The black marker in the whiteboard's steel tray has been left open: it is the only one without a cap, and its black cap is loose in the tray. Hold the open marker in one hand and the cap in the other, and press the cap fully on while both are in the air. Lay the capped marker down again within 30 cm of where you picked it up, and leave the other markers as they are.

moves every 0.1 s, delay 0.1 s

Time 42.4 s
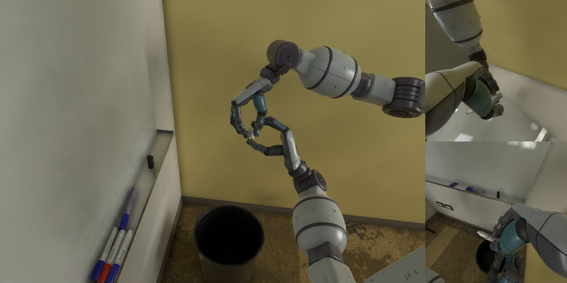C540 R530653442512589455401516506011t522542653i531572655m506574654e658639469 L537664452404484522476589461040t521472653i530412655m506412655e574682315

L529505491502500499500e512506494
L524506482507501496500e514506489
R501500500500501501500 L512505473512502493500e511504485
R501497501499502502500 L499504469515502490500e507502482
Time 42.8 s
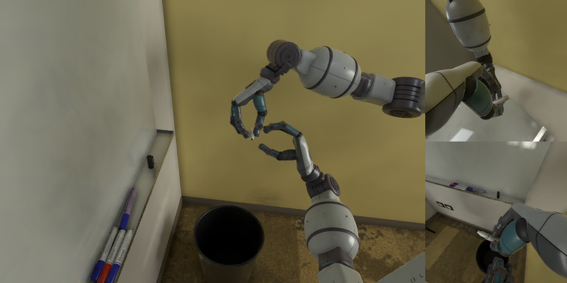C540 R530653442511589455401516506011t522542653i531572655m506574654e657639469 L546666447403486522479592467040t521472653i530412655m506412655e578684312

R503494503497505504500 L490502469517502490500
R504489506495508506500 L486502469517502490500
R505487508493510507500 L485502468517502490500
R506485507492511508500 L486502468517502490500
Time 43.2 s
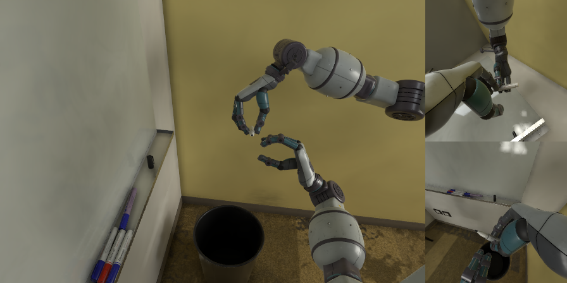C540 R531650444502587451401510514011t522542653i531572655m506574654e661642469 L543668434403496524493599489040t521472653i530412655m506412655e580684305

R506486507492512509500 L485502469518502490500
R506487506492512509500 L484503470517502490500
R506488507492512508500 L484501471517502489500
R506491507492511508500e524514502 L482501473517502489500
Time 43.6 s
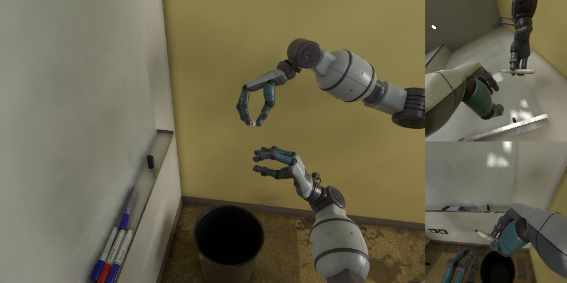C540 R533644446483580443404501529011t522542653i531572655m506574654e670650469 L537669422404504528508599512040t521472653i530412655m506412655e581683297

R506493506492511509500e528509508 L481500476518502489500e500496487
R507495507492512509500e530507509 L479499479517502490500
R506498506492512509500e527514500 L477498482517502490500
R506501506492511509500 L475498485517502490500
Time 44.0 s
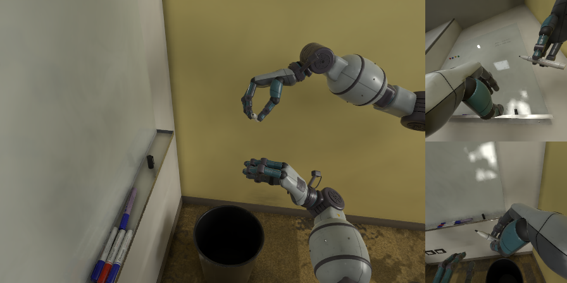C540 R534641449465571439411494545010t522542653i531572655m506574654e680654470 L529669413407511534523591534040t521472653i530412655m506412655e581681290

R506503506491511509500 L474496488517502489500
R506504505491512508500 L473496492517502489500
R506505505492512508500 L471495494517502489500
R505506505493512509500 L469494497517502489500e495499503
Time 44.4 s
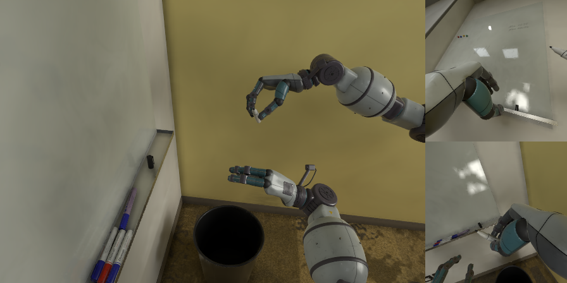C540 R536641451447559439420490559010t522542653i531572655m506574654e688663465 L519668409410517540538576553040t521472653i530412655m506412655e581680288

R505507505492512509500e518524479 L468494498517502489500e494498504
R505508505492512509500t504525491e516523477 L468494499517502490500e495499505
R505506505492512509500e513523472 L468493500517502490500e496499505
R505507504492512508500e512523470 L468493500517502489500e495499505
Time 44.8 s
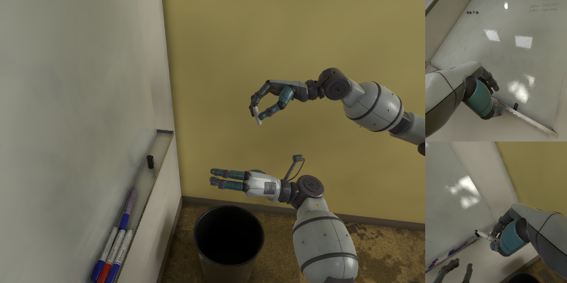C540 R537643454431545443432488573010t522542653i531572655m506574654e695673456 L506666409414519548550555567040t521472653i530412655m506412655e579680289

R505506503492512509500e512520474 L467493500517503489500
R505507505493512509500e512518474 L467494500517503489500
R505507504493511509500e509519470 L467495500517503489500
R504506503492511509500e503522459 L465495502517503489500
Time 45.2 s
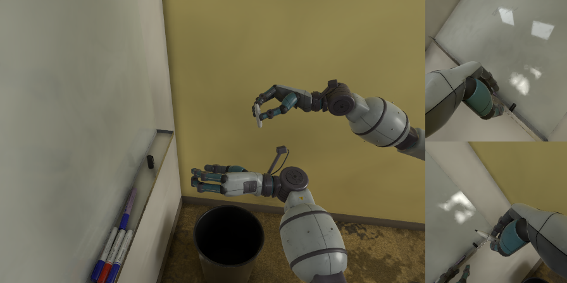C540 R539645456418530452447489584010t522542653i531572655m506573654e700681446 L493663409419520556559530575040t521472653i530412655m506412655e577679291

R504508503492512508500e498525448 L463497505516503490500
R504507503492512509500 L460500510514502491500
R504507504492512509500 L459505515512502492500
R504507504492513509500 L461509521507501495500e488499528
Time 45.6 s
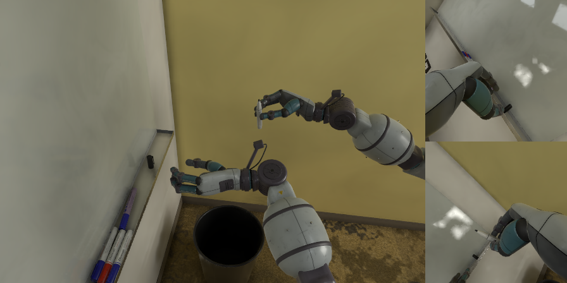C540 R541646458408515463461493592010t522542653i531572655m506573654e701690428 L478663412424518562564505577040t521472653i530412655m506412655e574679295

R503507504492512508500e487513439 L466512523e487498529
R502506502494510507500e490507454 L474511520500500499500
R501505502495508505500e493504468 L482509516e500504523
R501502501e494502480 L491505510e504505516
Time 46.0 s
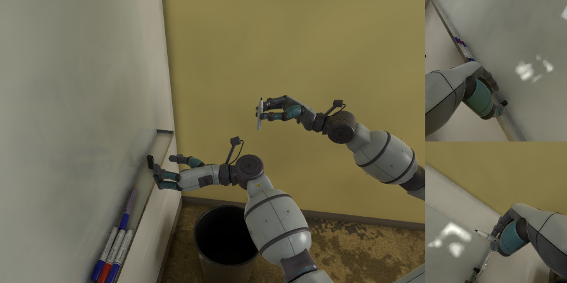C540 R542648460403502476476499597010t522542653i531572655m506573654e697695406 L466667421425517564565500576040t521472653i530412655m506412655e570678305

Re497501491
hold
L500500500
hold
L498501502500499500500
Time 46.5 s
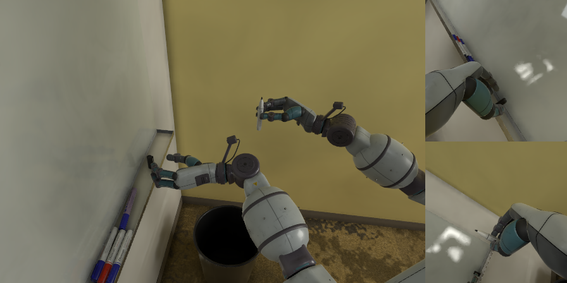C540 R542648461402500478478500598010t522542653i531572655m506573654e695696401 L464668422425518564565500576040t521472653i530412655m506412655e571680309

L495501504500497500500
L490502508500494500500
L486503512500491500500
L484503515500490500500
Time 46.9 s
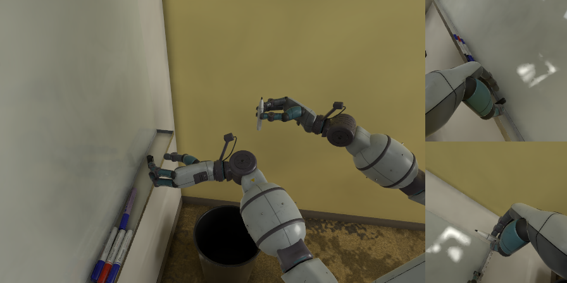C540 R542648460402500478478500598010t522542653i531572655m506573654e695696401 L461668424422517560561500580040t521472653i530412655m506412655e571680314

L485504515500490500500
L487505511500493500500e495496529
R500500500 L490506508500496500500
L492505504
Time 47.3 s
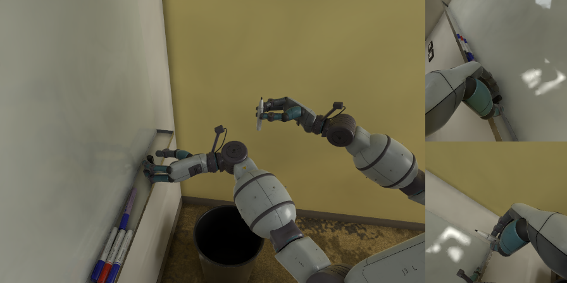C540 R542648460402500478478500598010t522542653i531572655m506573654e695696401 L455670429415517550551500586040t521472653i530412655m506412655e570680329

L495505503
L497503501
hold
L499501500
hold
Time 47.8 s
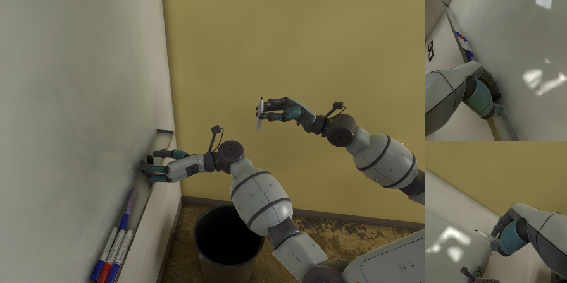C540 R542648460402500478478500598010t522542653i531572655m506573654e695696401 L453672430415517549550500586040t521472653i530412655m506412655e569679331

hold
Lt500499500i500502500m500502500
Lt500496500i500506500m500505500
Lm500505500
Lt500496500i500506500m500505500
Lt500496500i500506500m500506500
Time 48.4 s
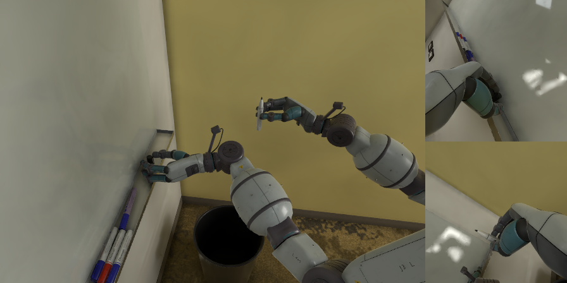C540 R542648460402500478478500598010t522542653i531572655m506573654e695696401 L453672430415518549550500586032t521469653i530417655m506416655e569679331

Lt500496500i500506500m500506500
Lt500496500i500506500m500506500
Lt500496500i500506500m500506500
Lt500496500i500506500m500506500
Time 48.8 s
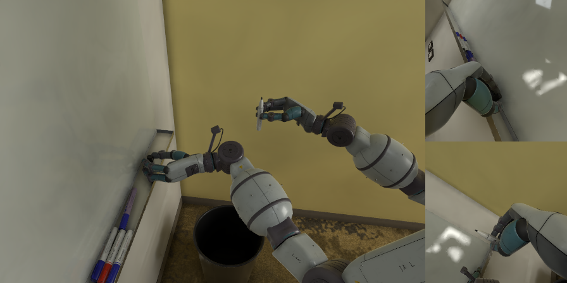C540 R542648460402500478478500598010t522542653i531572655m506573654e695696401 L453672430415518550550500586021t522465653i530424655m506422655e569679331

Lt500496500i500506500m500506500
Lt499500500m500506499
Lt500496499i500503499m500502499
Lt501489497i500507497m500503498
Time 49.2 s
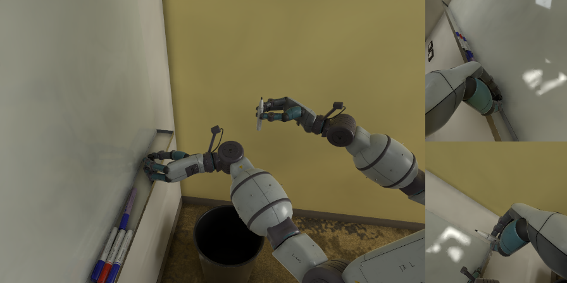C540 R542648460402500478478500598010t522542653i531572655m506573654e695696401 L453672430415518550550500586016t521464654i530429655m506427655e569679331

Lt502481495i500510496m500504498
Lt502481494i499511495m500505497
Lt501481495i499512496m500506497
Lm500507497
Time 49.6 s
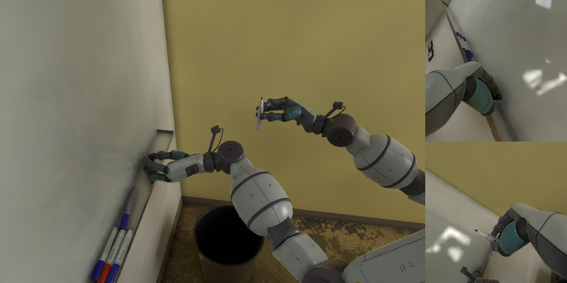C540 R542648460402500478478500598010t522542653i531572655m506573654e695696401 L453672430415518550550500586013t522461653i530429655m506427655e569679331

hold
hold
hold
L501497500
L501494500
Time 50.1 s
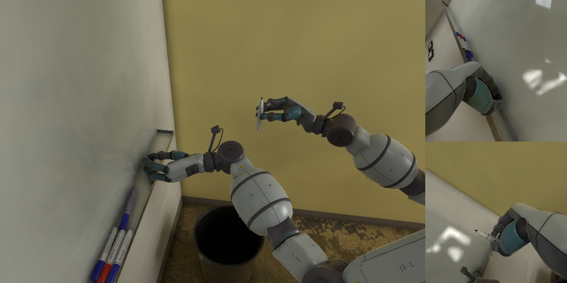C540 R542648460402500478478500598010t522542653i531572655m506573654e695696401 L453672430415518550550500586013t521461653i530429655m506427655e569679331

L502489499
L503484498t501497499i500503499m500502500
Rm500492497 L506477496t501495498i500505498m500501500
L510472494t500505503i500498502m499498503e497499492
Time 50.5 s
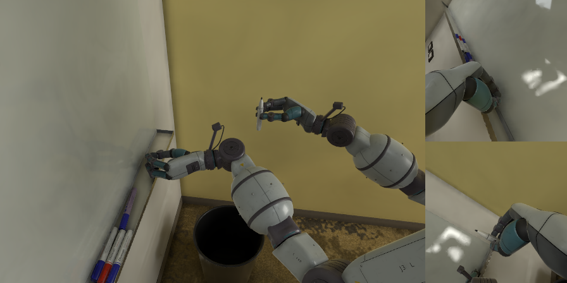C540 R542648460402500478478500598010t522542653i531572655m506573654e695696401 L454668430415517550550500586000t522450651i529436653m506433652e569679331

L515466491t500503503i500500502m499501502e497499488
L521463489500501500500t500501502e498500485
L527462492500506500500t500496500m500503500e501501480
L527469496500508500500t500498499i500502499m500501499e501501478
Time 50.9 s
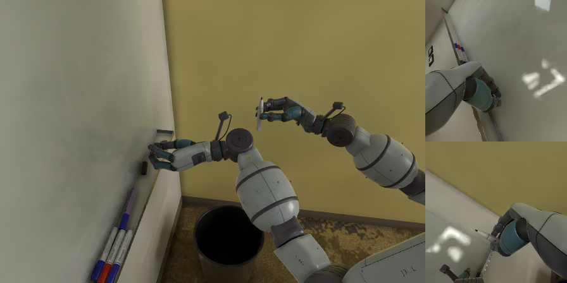C540 R542648460402500478478500598010t522542653i531572655m506573655e695696401 L460655426415517550551500586000t521454653i530435655m505434655e568679327

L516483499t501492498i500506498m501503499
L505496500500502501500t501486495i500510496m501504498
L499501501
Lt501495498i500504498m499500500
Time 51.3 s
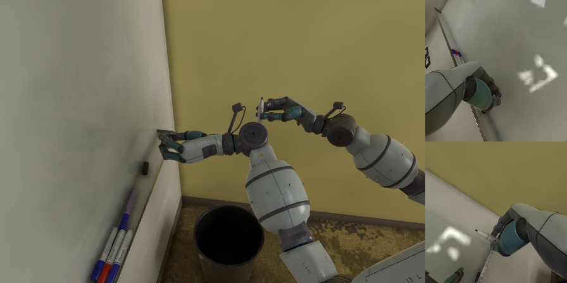C540 R542648460402500478478500598010t522542653i531572655m506573655e695696401 L467647426419518556557500582000t521450653i530436655m506437653e568679322

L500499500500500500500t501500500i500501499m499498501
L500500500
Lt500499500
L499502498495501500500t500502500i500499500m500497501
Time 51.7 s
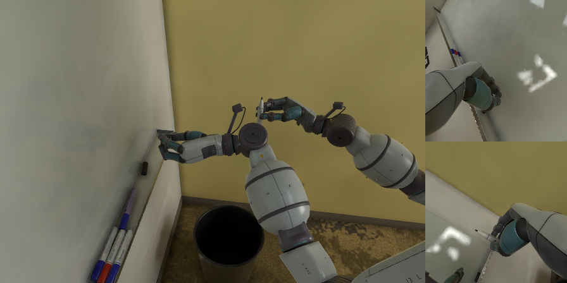C540 R542648460402500478478500598010t522542653i531572655m506573655e695696401 L467647426419517556557500582000t521450652i531436654m505436654e568679321

L499504496488503501500t500510500i500489501m500489501
L499506494483504501500t500517500i500484501m500484500
L499507493482504501500t500518500i499481500m501488499
L498507494481504501500t500512501m500487500e486487477
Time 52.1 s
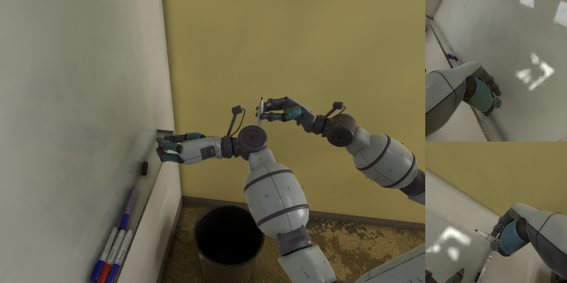C540 R542648460402500478478500598010t522542653i531572655m506573654e695696401 L467649424421524556559512580012t521459653i531427655m505427654e566677317

L498507494481505501500
L498506494481505501500
L499507494481505501500i500499500
L499506494481504501500
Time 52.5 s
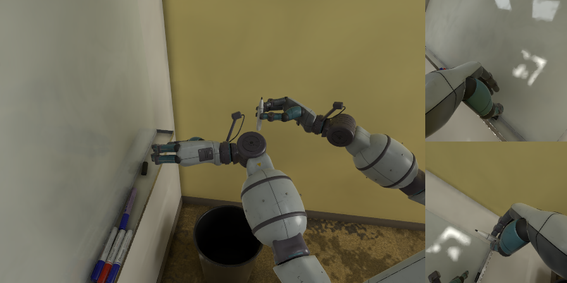C540 R542648460402500478478500598010t522542653i531572655m506573655e695696401 L466652422423537552564533570036t521471654i530415655m506414654e561672309

L499508494481505501500e486485481
L498507495482505501500e485483482
L498507494482505501500e486483483
L499507495481504500500e488483485
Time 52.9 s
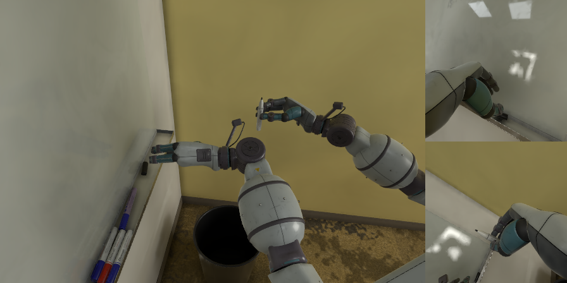C540 R542648460402500478478500598010t522542653i531572655m506573655e695696401 L466656419425548545566551555037t521471654i530414655m505414654e556666301

L499508495481504500500e488483486
L498507495481504501500
L498507495481505501500
L499507495481505501500
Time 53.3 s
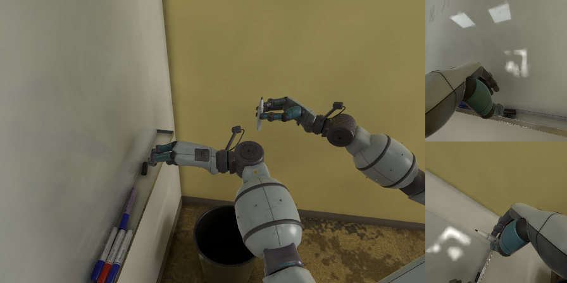C540 R542648460402500478478500598010t522542653i531572655m506573655e695696401 L465659416427558535568564536037t521471654i530414655m505414654e551660296

L499507495482505500500
L499508495482504500500
L499508495481504500500e488483491
L498511496481504501500e489484493
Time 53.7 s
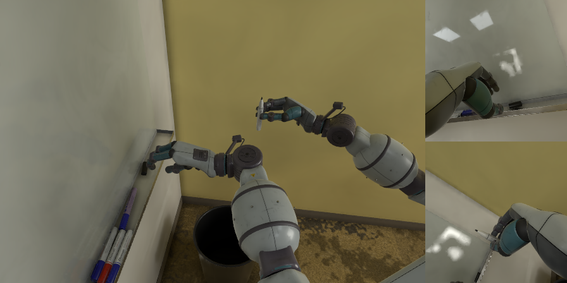C540 R542648460402500478478500598010t522542653i531572655m506573655e695696401 L465663414428565524569572514037t521471654i530414655m505414654e547654292

L494514496482505501500e490485494
L490519499486504500500e495492499
L485523501e498500504
L484522504e501505508
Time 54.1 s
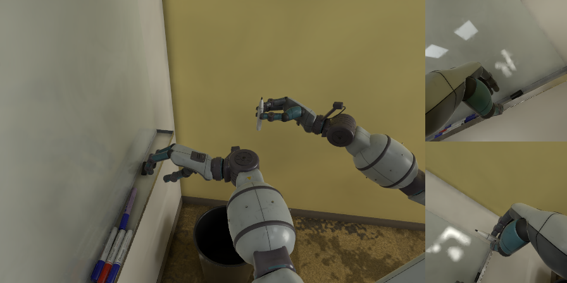C540 R542648460402500478478500598010t522542653i531572655m506573655e695696401 L463668412428568511567573492037t521471654i530414655m505414654e543649290

L484518504500500500500
L486511503
L488510503
L489509502
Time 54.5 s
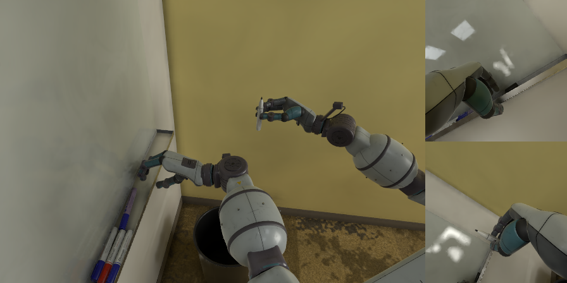C540 R542648460402500478478500598010t522542653i531572655m506573654e695696401 L456676413428568510568573490037t521471654i530414655m505414654e544651293

L490509502
L491509501
L493508502
L496505503
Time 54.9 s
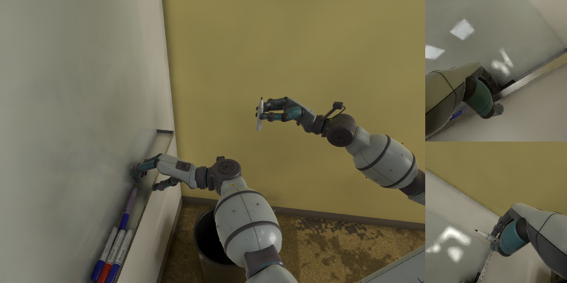C540 R542648460402500478478500598010t522542653i531572655m506573654e695696401 L452680414428568510568573490037t521471654i530414655m505414654e544652296

L500502506
L504500506
L506500505
L508500504
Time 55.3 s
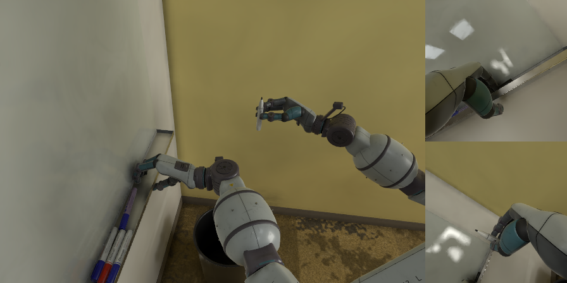C540 R542648460402500478478500598010t522542653i531572655m506573655e695696401 L452681416428568510568573490037t521471654i530414655m505414654e544653298

L509500504
L509500505
L509500505e500500502
L508501506
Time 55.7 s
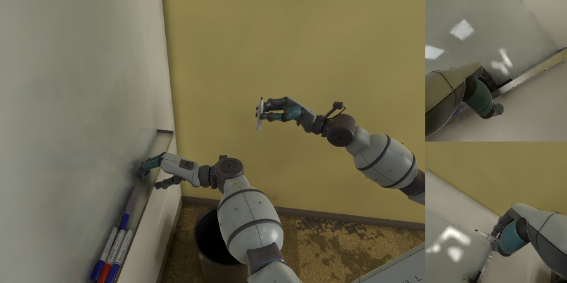C540 R542648460402500478478500598010t522542653i531572655m506573655e695696401 L455681418428568511568573490037t521471654i530414655m505414654e545655298

L508500506
L508501508
L507500508
L506500509
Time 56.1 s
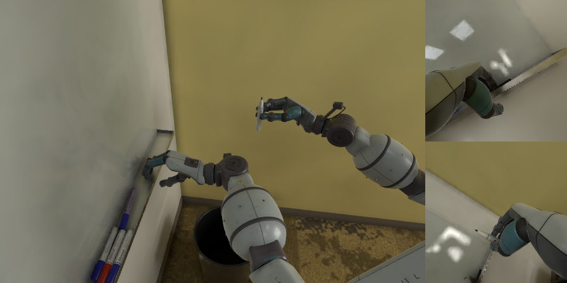C540 R542648460402500478478500598010t522542653i531572655m506573655e695696401 L458681420428568511568573490037t521471654i530414655m505414654e546655300

L504500508
L504500509
L503500509
L502498507
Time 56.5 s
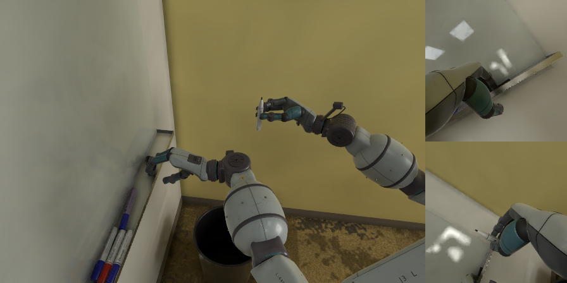C540 R542648460402500478478500598010t522542653i531572655m506573655e695696401 L460681424428568510568573490037t521471654i530414655m505414654e546657303

L501496501
L502492496
L503487493
L503482493e494491490
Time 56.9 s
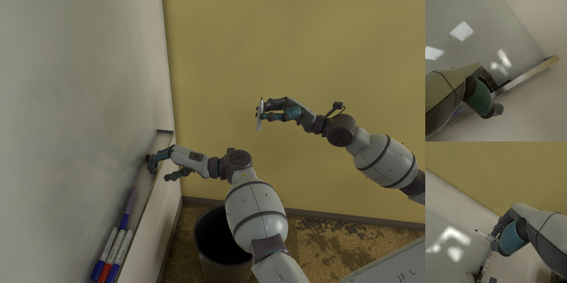C540 R542648460402500478478500598010t522542653i531572655m506573655e695696401 L461680425428568510568573490037t521471654i530414655m505414654e546657304

L503481493e493490490
L503486494
hold
L501499500
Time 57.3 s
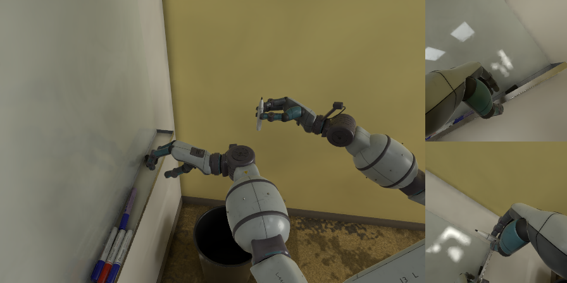C540 R542648460402500478478500598010t522542653i531572655m506573654e695696401 L462673422428568511567573490037t521471654i530414655m505414654e544654300

hold
hold
L494504500
L488508501
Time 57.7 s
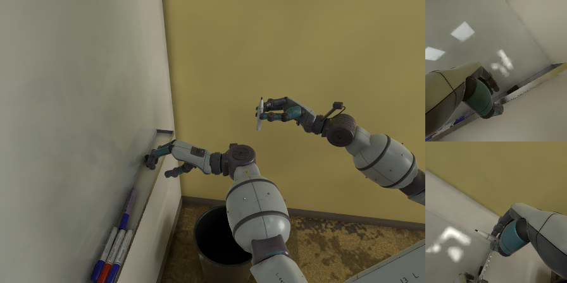C540 R542648460402500478478500598010t522542653i531572655m506573655e695696401 L463673422428568510568573490037t521471654i530414655m505414654e544654300

L485510502
L486509502
L488508501
L489508500
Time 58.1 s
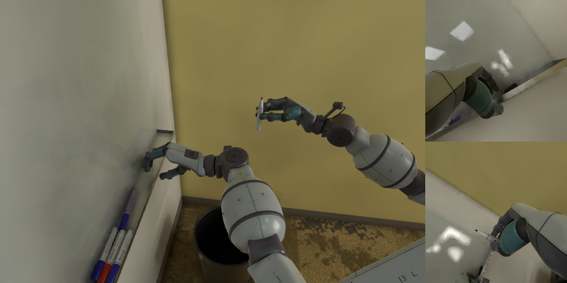C540 R542648460402500478478500598010t522542653i531572655m506573655e695696401 L458676423428568510568573490037t521471654i530414655m505414654e544655302

L490509501
L491509501
L493508502
L494506503
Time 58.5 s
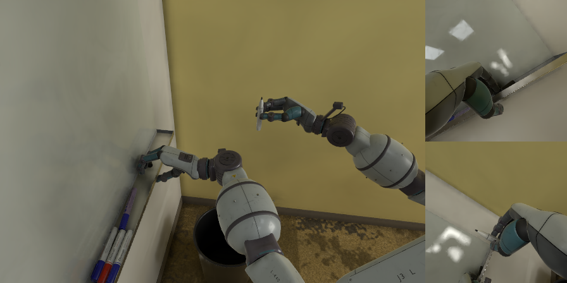C540 R542648460402500478478500598010t522542653i531572655m506573655e695696401 L453679423428568510568573490037t521471654i530414655m505414654e544656304

L497504506
L500501506
L502500506
L504500504m501498501e499498501
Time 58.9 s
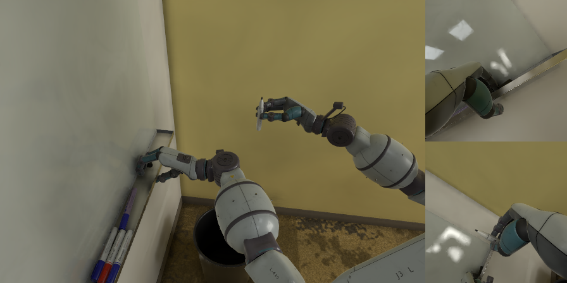C540 R542648460402500478478500598010t522542653i531572655m506573654e695696401 L452681425427568510567573490036t521471654i530414655m505415654e545657306

L506500503
L507500502
L508501503
L507501503
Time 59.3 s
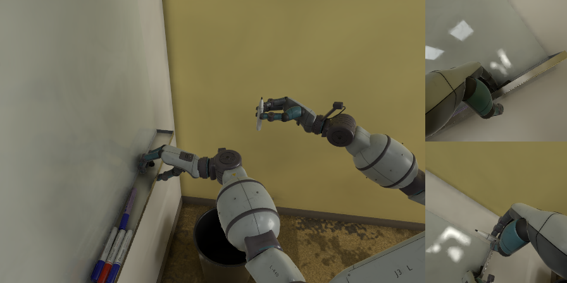C540 R542648460402500478478500598010t522542653i531572655m506573654e695696401 L454681426428568511567573490037t521471654i530414655m506413655e545657307

L506500504
L506500505
L507500506
L506500506
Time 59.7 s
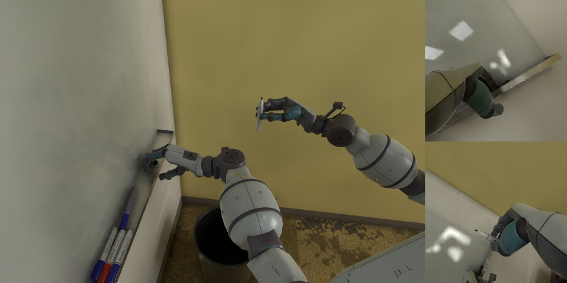C540 R542648460402500478478500598010t522542653i531572655m506573655e695696401 L457681428428568510568573490037t521471654i530414655m506413655e546658308

L506500507
L505500507
L505500507
L503500507
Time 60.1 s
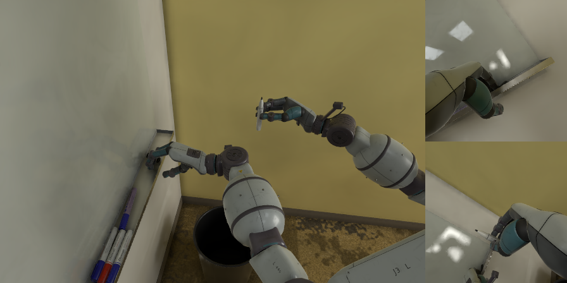C540 R542648460402500478478500598010t522542653i531572655m506573655e695696401 L459681430428568511568573490037t521471654i530414655m506413655e547659310

L503500508
L503500508
L502500508
L501499507
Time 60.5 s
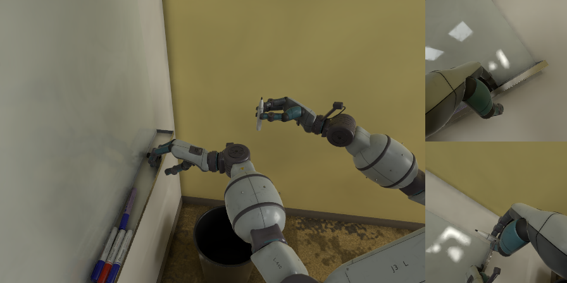C540 R542648460402500478478500598010t522542653i531572655m506573655e695696401 L461681433428568510568573490037t521471654i530414655m506413655e547660313

L501497502e497497501
L502493496
L503488492
L505485491
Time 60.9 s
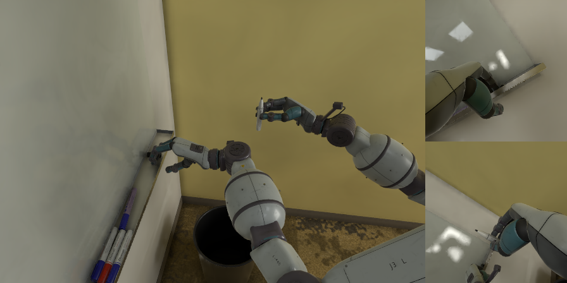C540 R542648460402500478478500598010t522542653i531572655m506573655e695696401 L461680434428568510567573491037t521471654i530414655m506413655e547659313

L506483490
L506484491
L503490494
L501496498
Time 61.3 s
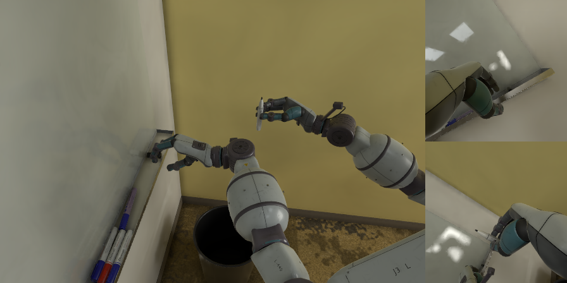C540 R542648460402500478478500598010t522542653i531572655m506573655e695696401 L464674431428568511567573490037t521471654i530414655m506413655e546658309

hold
hold
hold
Rt502525491 L499497501498503499500
L498495502496507497500
